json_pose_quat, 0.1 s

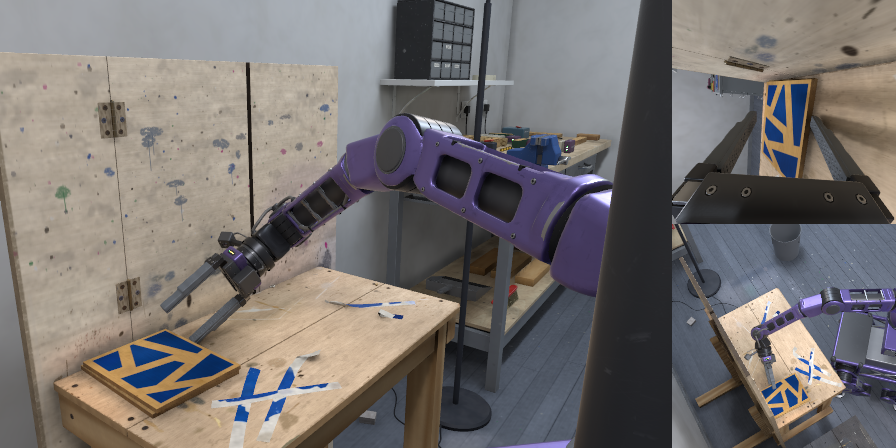R 546 430 50, -39 75 -54, 38 -40 -83, 80. Camera -289 321 436, 95 -16 -26, -16 -99 1
{"arm": {"position": [0.546, 0.430, 0.050], "rotation": [0.474, -0.833, -0.274, 0.076], "gripper": 0.080}}

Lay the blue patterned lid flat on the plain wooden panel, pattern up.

{"arm": {"position": [0.557, 0.416, 0.056]}}
